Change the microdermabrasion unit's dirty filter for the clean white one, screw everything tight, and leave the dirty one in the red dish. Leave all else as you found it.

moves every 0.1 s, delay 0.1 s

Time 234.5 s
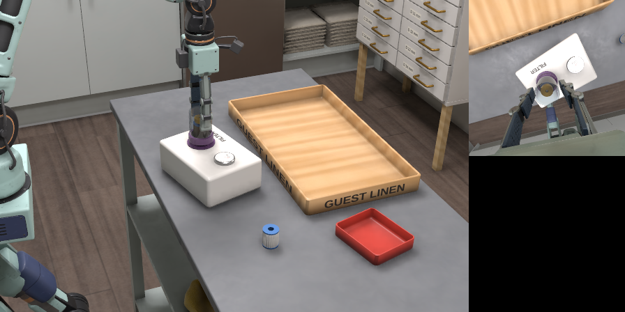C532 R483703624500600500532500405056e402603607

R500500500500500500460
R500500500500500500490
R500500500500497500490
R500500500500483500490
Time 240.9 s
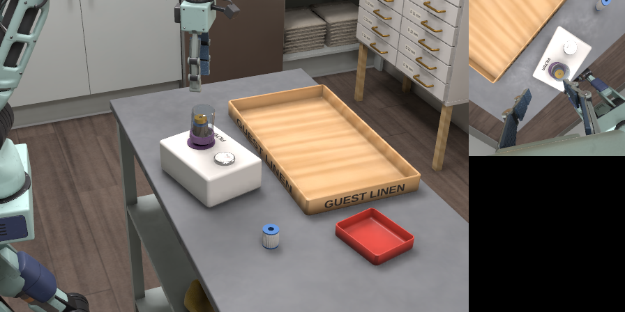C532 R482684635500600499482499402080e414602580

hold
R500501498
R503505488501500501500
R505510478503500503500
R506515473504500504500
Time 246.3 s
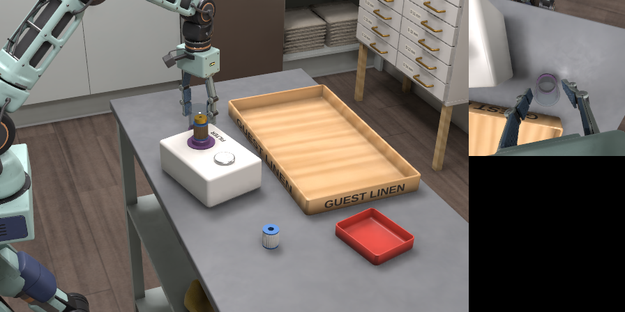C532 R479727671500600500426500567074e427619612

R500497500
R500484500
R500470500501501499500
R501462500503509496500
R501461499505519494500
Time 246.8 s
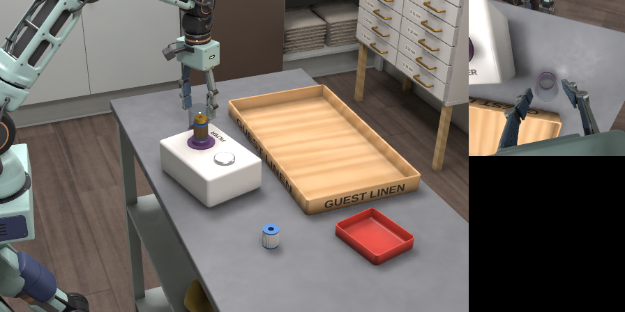C532 R479721671500600501426500567074e425617610

R500468498508528492500
R501477497510533492500
R501482494512535493500
R502484492513535494500
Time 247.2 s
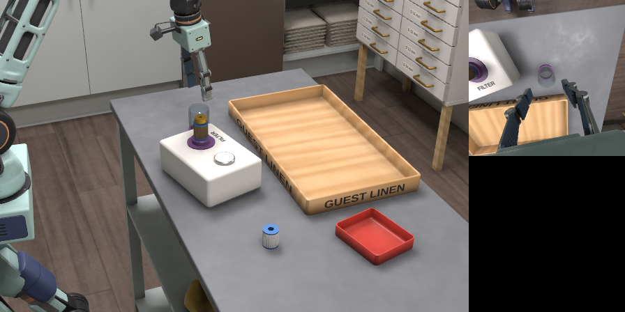C532 R480706670515598511463495593074e410605603

R502485489514535495500
R501487488514534497500
R501489486514534500500
R502490484514535503500
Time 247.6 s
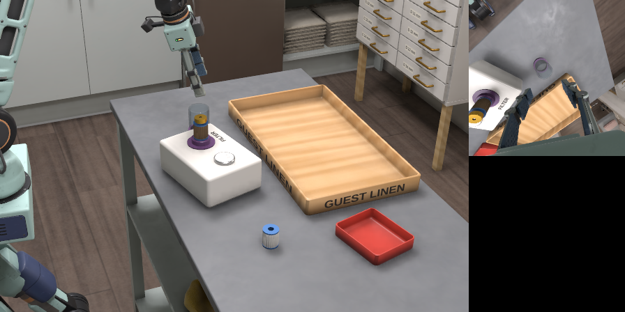C532 R480699665529593520514475596074e399599596

R502493482513535505500
R501495482512534507500
R501496482511534508500
R502497481511535509500
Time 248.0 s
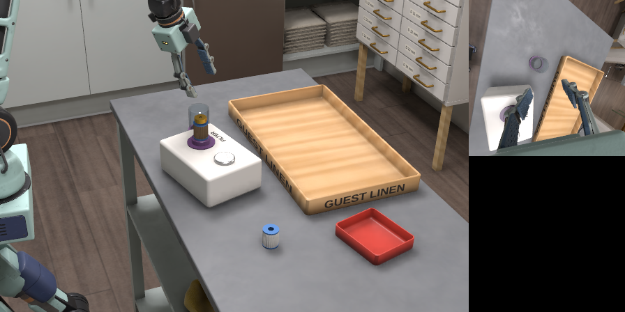C532 R481697658533592522556462573074e395597593

R501498481512535509500
R501497481512534508500
R501497481511535508500
R501497481511535508500
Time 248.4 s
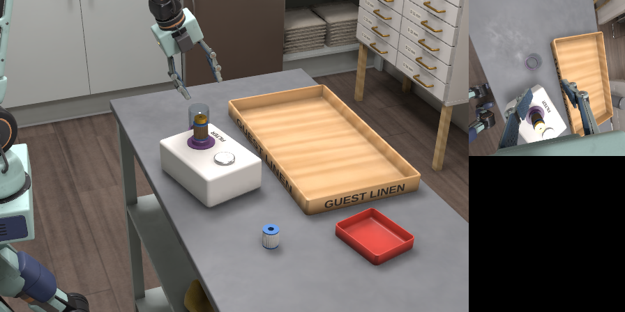C532 R481695648532592522591464520074e391596589

R502497481510535509500
R501497480509535511500
R501498482506534512500
R501497482504534514500
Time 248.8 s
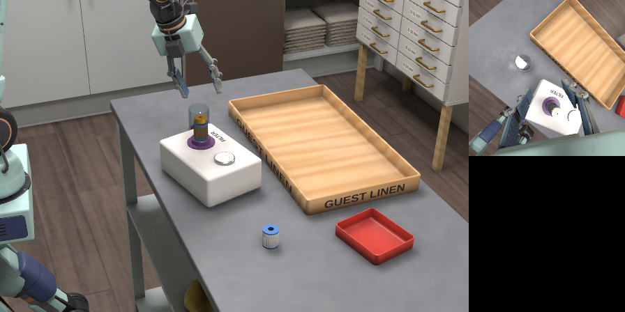C532 R482694641530593520593476471074e390595587

R501497482502534515500
R501498482500532514500
R501499486499525510500
R501500491498518507500
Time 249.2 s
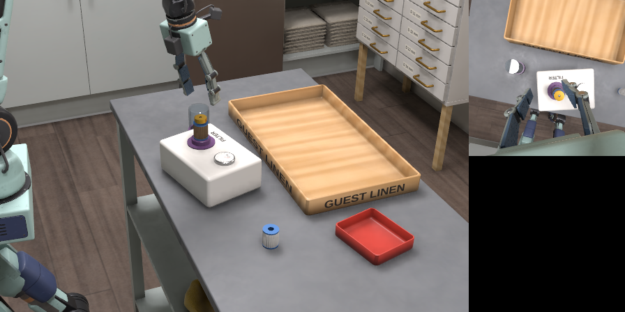C532 R482693633518598512569496428074e394596590

R500500493498514505500
R500500493499512505500
R500500492499512505500e503504513
R501505491498514506500e501507529
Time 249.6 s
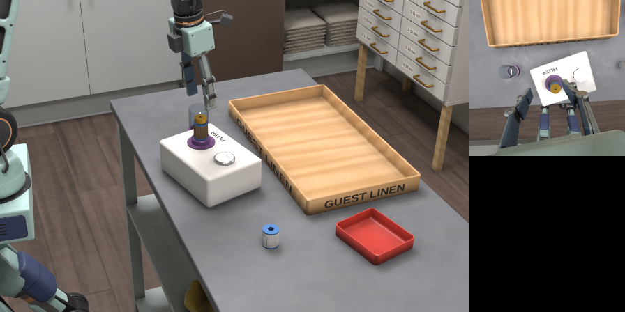C532 R482693629510599507550501414074e397598592

R500510492497516506500e500512540
R500512490496517506500e501516544
R501513491497513504500e502516538
R501516495498506502500e502513528
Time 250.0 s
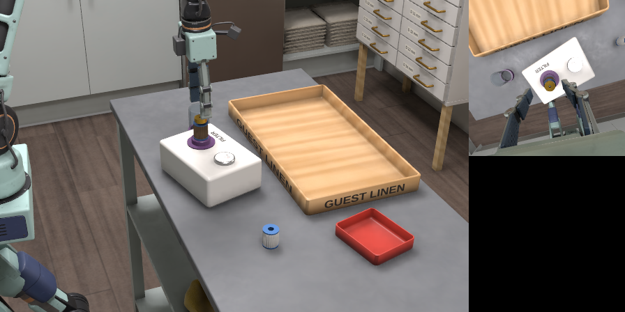C532 R482697625502600502528501404074e398603608

R500514498e501508516
R500507499
hold
hold
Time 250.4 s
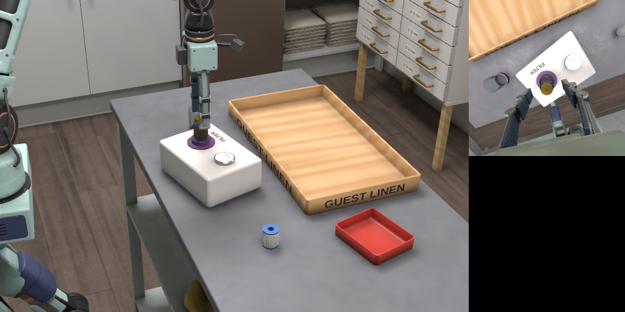C532 R482702623500600500523500403074e399606616

hold
R500500500500501500460
R500500500500501500460
R500500500500500500460
R500500500500500500460
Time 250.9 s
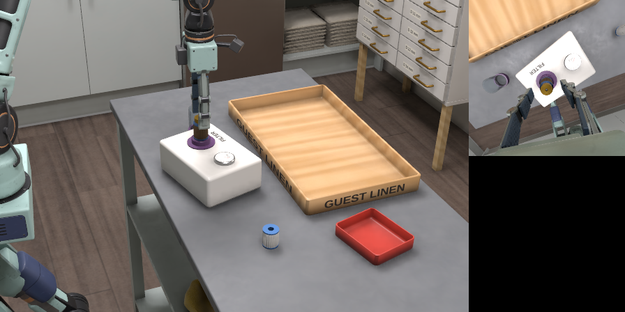C532 R482702623500600500522500402062e399606616

R500500500500500500460
R500500500500500500464
hold
hold
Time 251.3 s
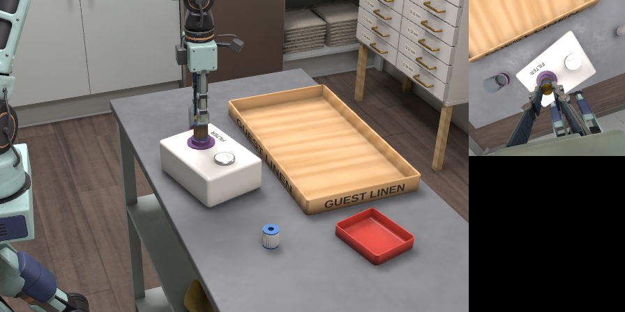C532 R482702624500600500522500403025e399606616

R500500500500487500500
R500500500500465500500
R500500499500450500500
R500500499500446500500
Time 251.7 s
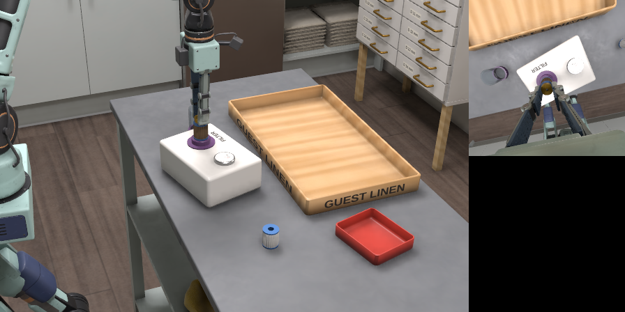C532 R482702624500600500545500411025e399605614

R500500499500445500500
R501500499500444501500
R501500499500444501500
R501500499501446501500
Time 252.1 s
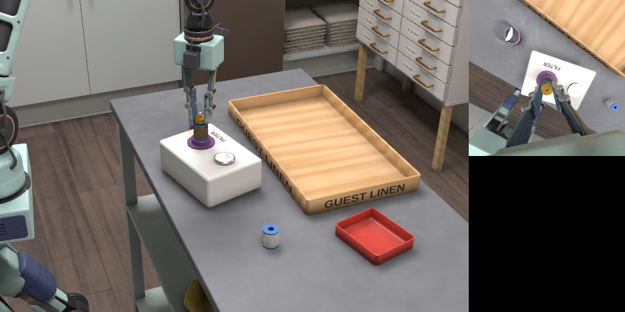C532 R482702624500600500597500474025e401603607

R501500499501446501500
R501500499500445501500
R501500499500445500500
R501500499500446501500
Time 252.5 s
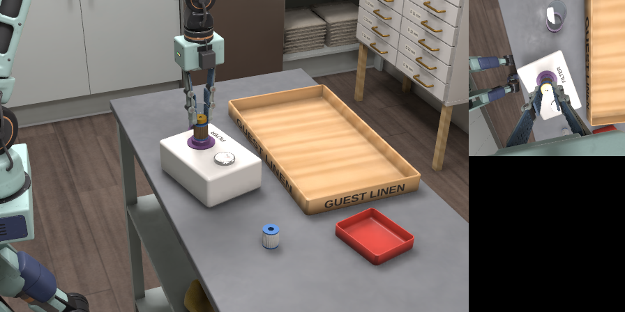C532 R482702624500600500584500555025e403602602

R501500499500446501500e503500496
R501500499500445501500
R501500499500445500500
R501500500501445501500
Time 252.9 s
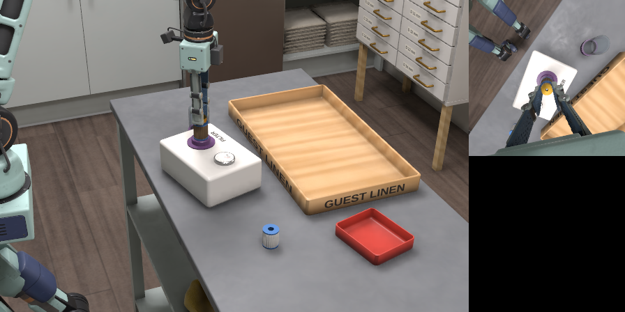C532 R482702624500600500516500599025e404601599

R501500500500445501500
R501500500501445500500
R501500500501445500500
R501500500501445500500
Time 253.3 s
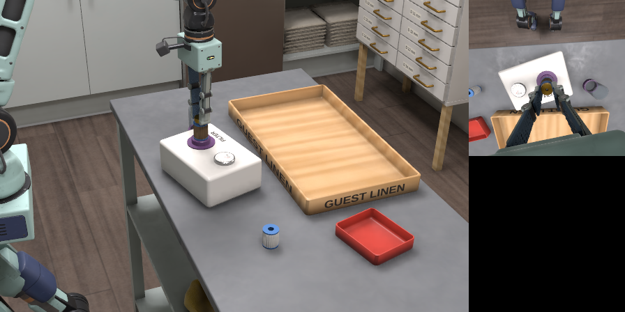C532 R482701624500600500437500578025e405601596

R501500500501445501500
R501501500500444501500
R501501500500444501500
R501501500501445501500
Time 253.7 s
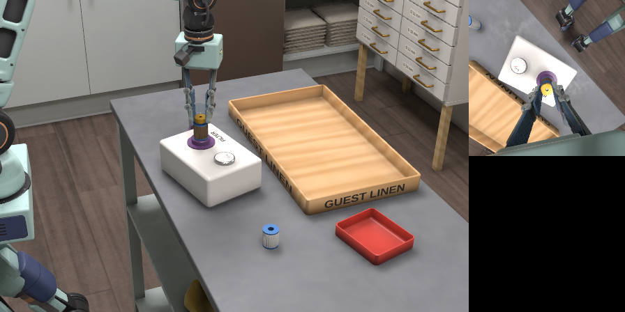C532 R482701624500600500400500506025e406601593

R501501500501446501500e502500497
R500500500500445501500
R500501500500446500500
R500501500500445500500
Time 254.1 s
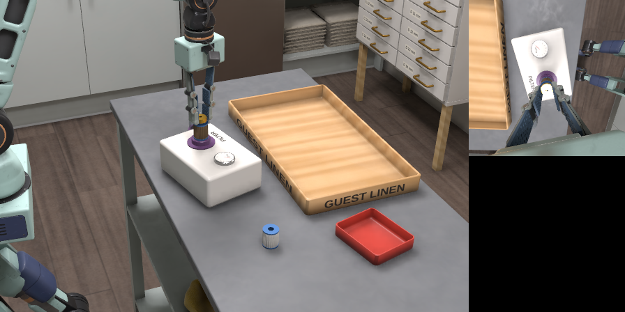C532 R482701624500600500429500430025e407601591

R500501500500445501500
R500501500501445501500
R500501500501458501500
R500501500500479500500
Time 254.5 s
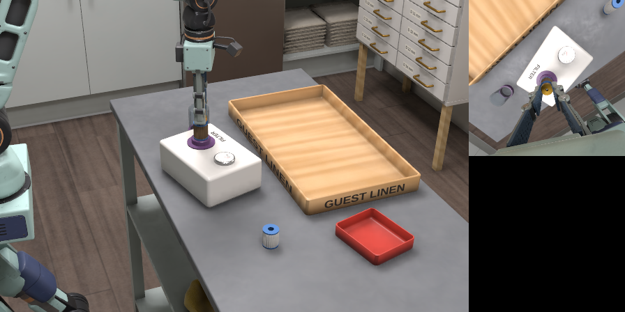C532 R482701624500600500504500400025e408601588

hold
hold
R500501499500500500513
hold
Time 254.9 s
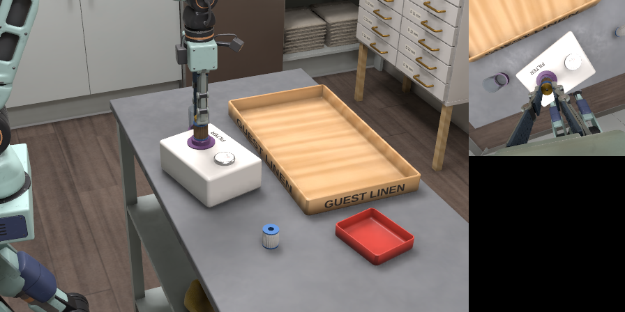C532 R482701624500600500523500403025e409601588

hold
hold
R500499501500504500500
R500499501500524500500
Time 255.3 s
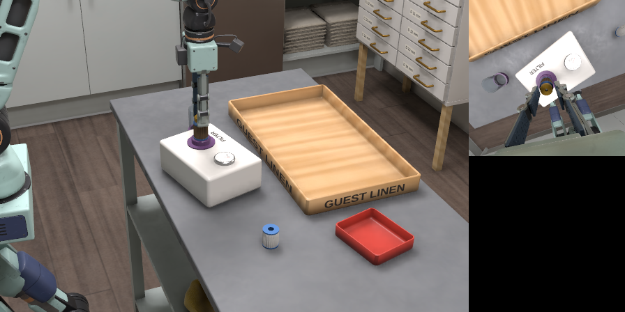C532 R482702623500600500523500403038e409601588

R500500500500544500500
R500500500500553500500
R500500500500555499500
R500500500499554499500
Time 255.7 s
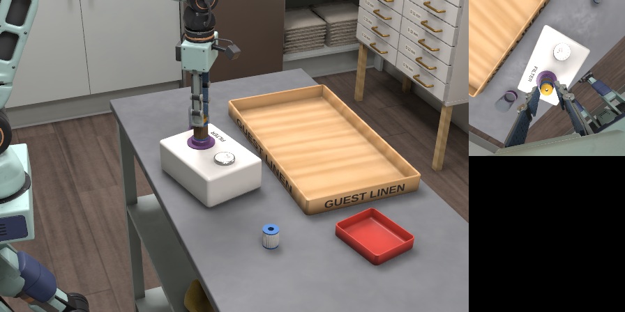C532 R482702624500600500468500405038e408601589

R500500500499554500500
R500500501500556500500e497501509
R500500500500556500500
R499500500500555500500
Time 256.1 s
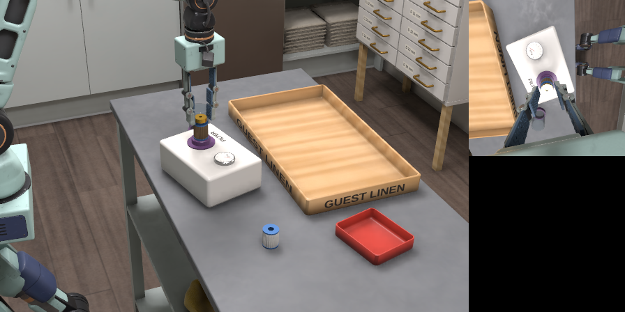C532 R483702624500600500408500460038e407601592

R500500500499555500500
R500500500499555500500
R500500500499556500500
R500500500500556500500
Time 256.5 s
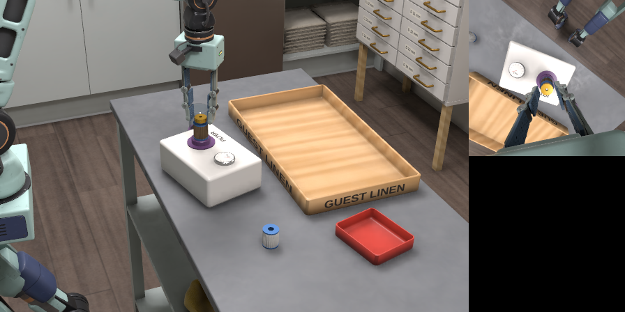C532 R482701624500600500414500551038e405601595

R500500500500555499500
R500500500499555499500
R500500500499555500500
R500500500500554500500e497502510
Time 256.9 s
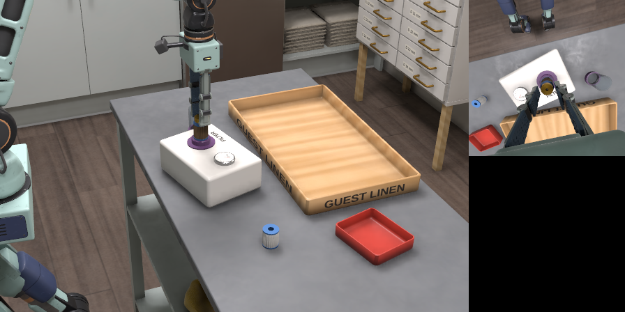C532 R482701624500600500481500598038e404601598

R500500500500554500500
R499500500500555500500
R500500500500555499500
R500500500499555499500
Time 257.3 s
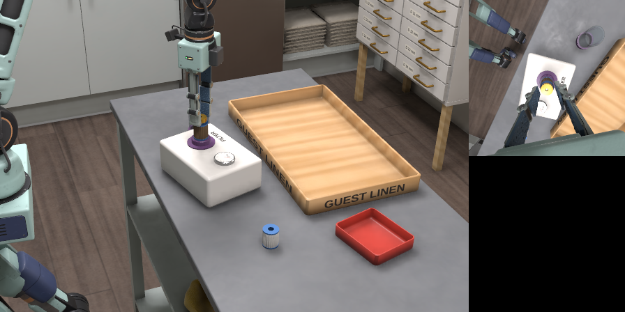C532 R482701624500600500551500586038e403602601

R500500500499554500500
R500500500500554500500
R500500500500556499500
R500500500500555499500e496503513
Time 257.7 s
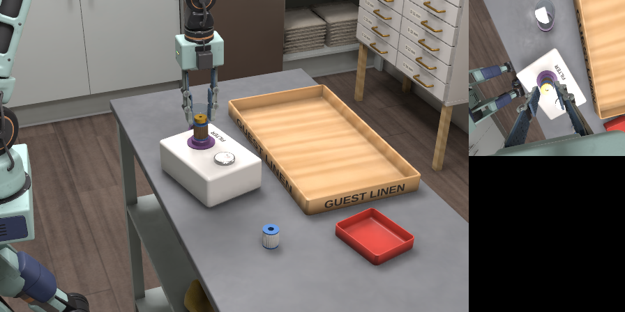C532 R482702624500600500598500520038e402602604

R500500500500554500500
R500500500500555500500
R500500500499555500500
R500500500499555500500
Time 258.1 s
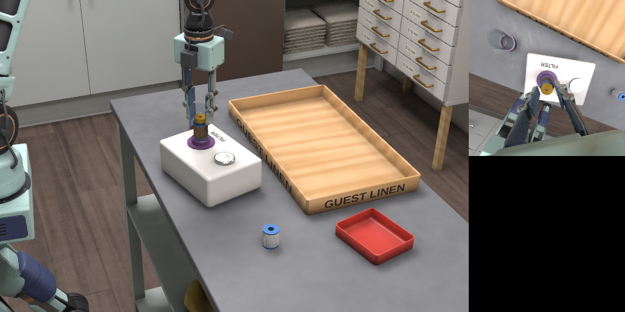C532 R482701624500600500580500440038e400604609

R500500501500550499500e495507518
R500500500500532499500
hold
hold
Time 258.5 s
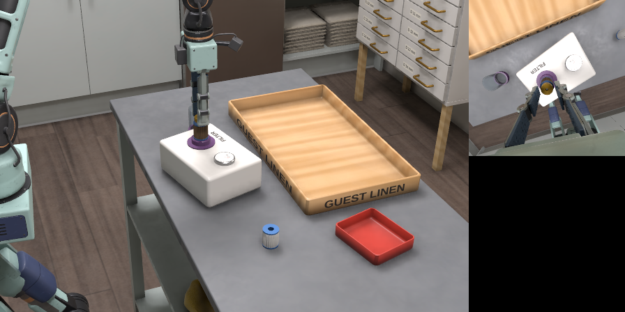C532 R482702624501600500523500403038e398606616

hold
R500500500500500500462
hold
hold
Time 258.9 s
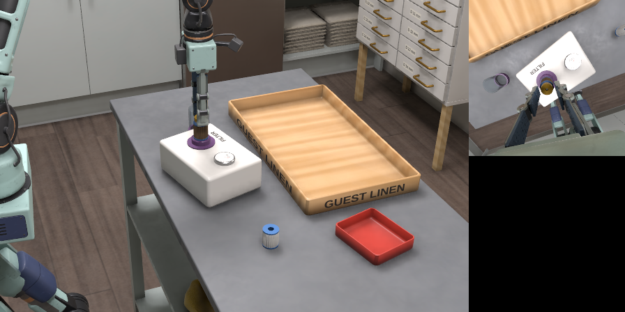C532 R482702624501600500522500403036e398606616

hold
hold
hold
R500500500500496501500
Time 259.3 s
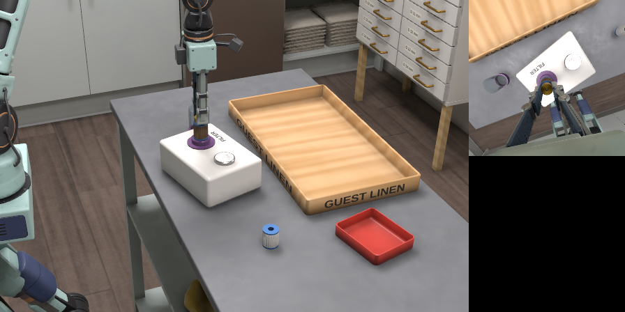C532 R482702624501600500522500402025e398606616

R500500500500476501500
R500500500500456500500
R500500500500447500500
R500500500500445501500
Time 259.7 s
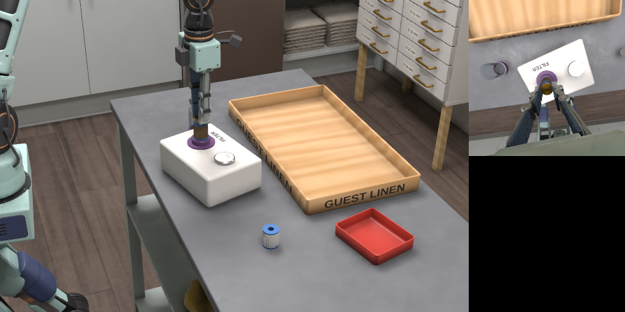C532 R482702624500600500562500421025e400604611

R500500500501444501500
R500500500501445501500
R500500500501445501500
R500500500501445501500
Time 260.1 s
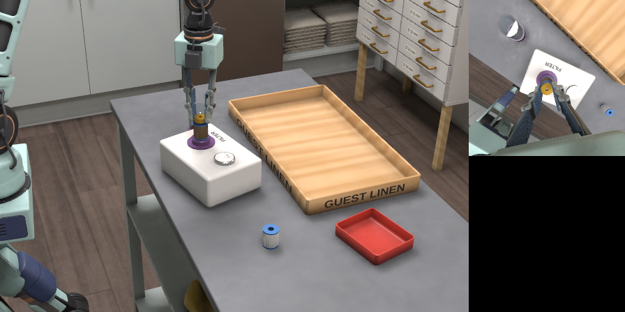C532 R482701624501600500599499484025e401603607

R500500500500445501500e503499493
R500500500500446501500
R500500500500444501500
R500500500500444501500
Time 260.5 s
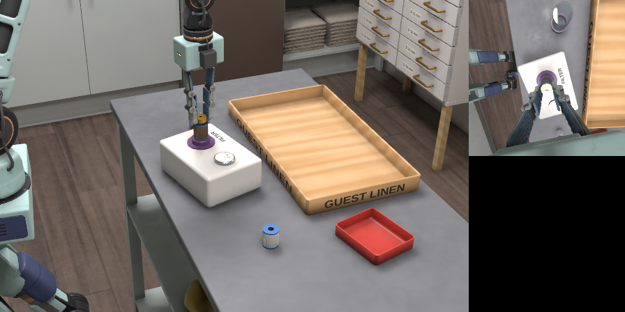C532 R482701624501600500579499562025e402602603

R500500500500444501500
R500500500500444501500
R500500500500445501500
R500500500500446501500
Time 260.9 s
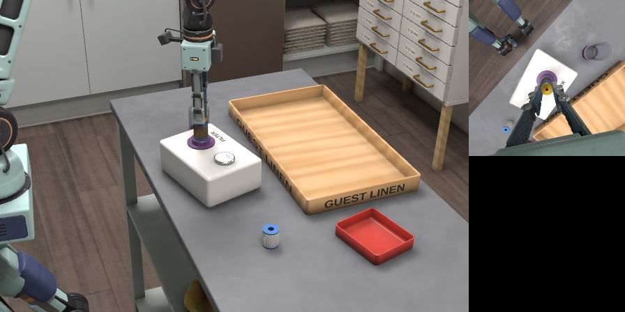C532 R482701624501600500505500600025e403601598

R500501500500445501500
R500501500500445501500
R500501500500445501500
R500501500500445501500e503500498
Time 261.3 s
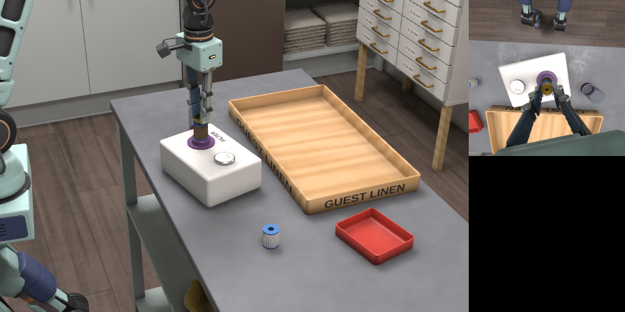C532 R482701624501600500430500571025e405601595

R500501500500445501500
R500501500500446501500
R500501500500445501500
R500501500500445501500
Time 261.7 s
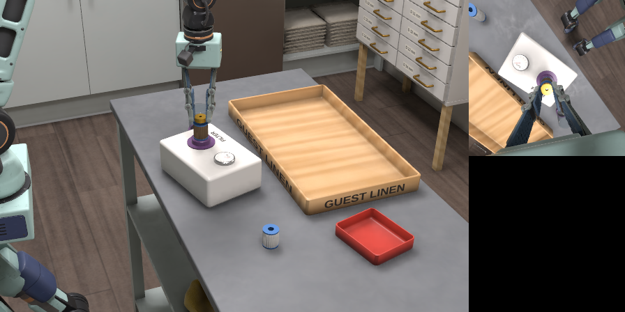C532 R482701624501600500400501495025e406600593

R500501500500444501500
R500501500500444501500
R500501500500446501500
R500501500500445501500
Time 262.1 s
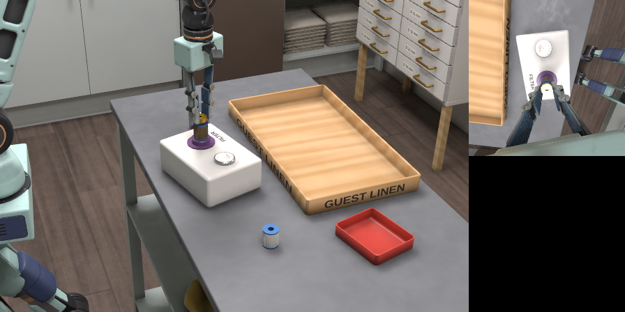C532 R482701624501600500437501423025e407600590

R500501500500445501500
R500501500500449501500
R500501500500468501500
hold
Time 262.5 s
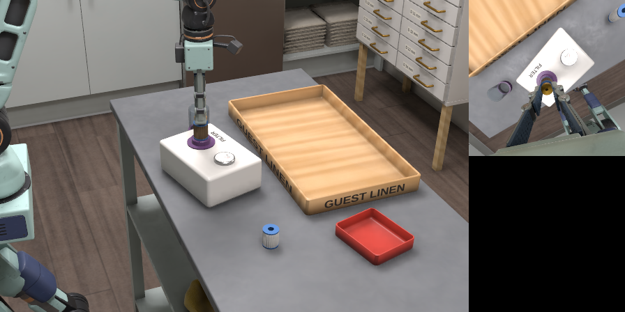C532 R482701624501600500513500401025e408600588

hold
hold
R500501500500500501513
hold
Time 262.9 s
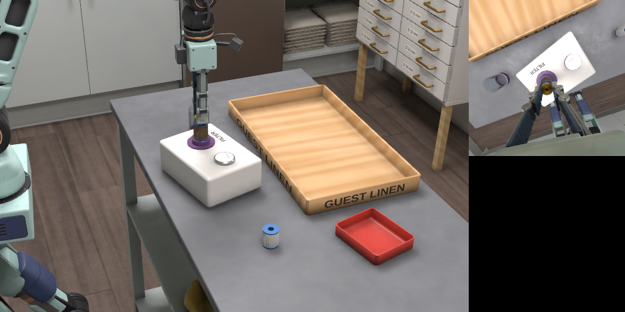C532 R482701624501600500523500403025e408600587

hold
hold
R500500500500513500500e497500505
R500500500500535500500
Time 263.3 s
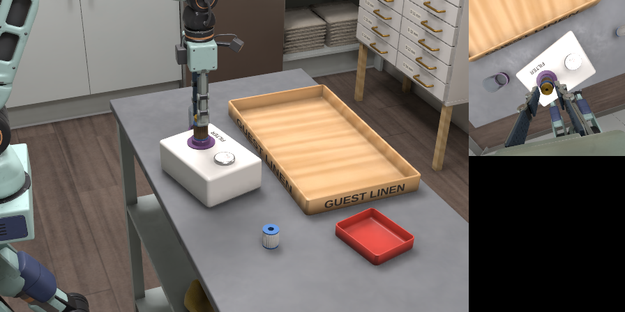C532 R482701624500600500523500403038e409601587

R500499501499550500500
R501499499499555499500
R500500500500555499500
R499500500500555500500
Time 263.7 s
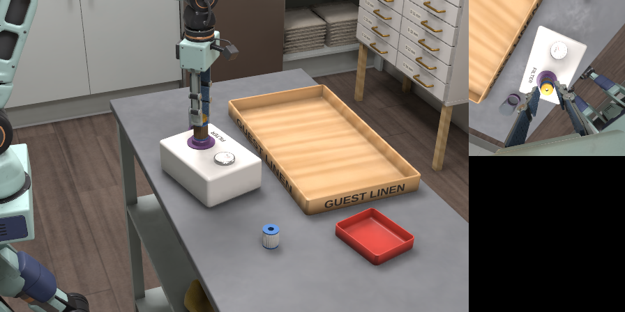C532 R483701624500600500458500409038e407601590

R500500500499555500500
R500500500499555500500
R500500500500554500500
R500500500500555500500
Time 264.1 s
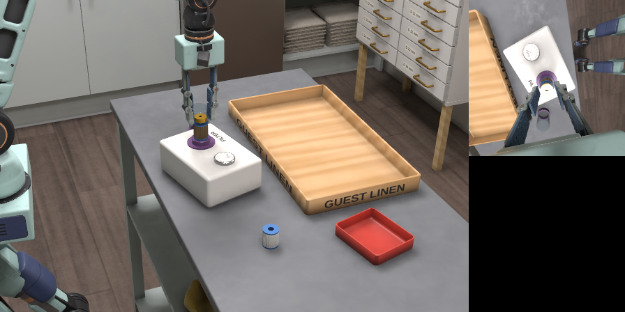C532 R482701624500600500402500480038e406601593

R500500500499555500500
R500500501499555500500
R500500500500555499500
R500500500500555499500e495501509
